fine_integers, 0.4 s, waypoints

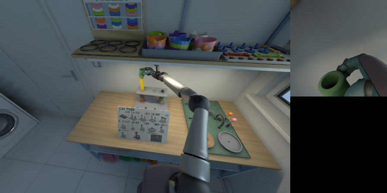R 830 280 405, 10 95 -30, 99 -10 4, 43, tips 16 19 124, 24 77 126, 7 77 125, -10 43 56, -22 42 51. Base. Camera 27 162 861, 72 8 -69, 11 -99 0
82977,28021,40487,-14998,-13987,-11395,4289,1556,1877,12430,2391,7665,12556,690,7667,12507,-983,4278,5569,-2189,4195,5095,0,0,0

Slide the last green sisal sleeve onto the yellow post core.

82938,28245,37989,-16367,-14853,-10050,2784,1770,4239,11838,2270,6387,12352,644,6602,12208,-992,4298,5538,-2155,4195,5098,-4,13,-1
